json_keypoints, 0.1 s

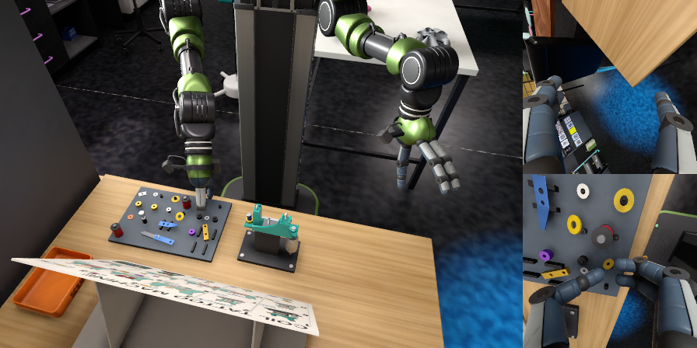R 450 -75 872, 7 1 -100, -97 -24 -7, 12, tips 0 -15 130, 12 14 131, -12 14 130. L 413 403 1008, 61 33 -72, -63 -34 -69, 126, tips 0 75 145, 12 -74 147, -12 -74 147. Base. Camera 952 165 1533, -68 -13 -72, -20 98 1
{"right": {"points": [441.7, -76.9, 991.9, 465.5, -71.3, 873.3, 434.4, -79.2, 871.1], "thumb": [0.0, -15.3, 129.5], "index": [11.5, 13.8, 130.5], "middle": [-11.5, 13.9, 130.5]}, "left": {"points": [339.9, 363.2, 1094.8, 366.8, 378.3, 957.7, 459.2, 428.3, 1059.3], "thumb": [0.0, 75.2, 145.4], "index": [11.5, -74.0, 146.6], "middle": [-11.5, -74.0, 146.5]}, "base": [0.0, 0.0, 0.000]}

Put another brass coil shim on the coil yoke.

{"right": {"points": [441.6, -76.5, 985.3, 465.7, -70.8, 866.7, 434.3, -78.7, 864.4], "thumb": [0.0, -15.6, 129.6], "index": [11.5, 13.3, 130.1], "middle": [-11.5, 13.9, 130.8]}, "left": {"index": [11.5, -74.1, 146.5], "middle": [-11.5, -74.1, 146.5]}}
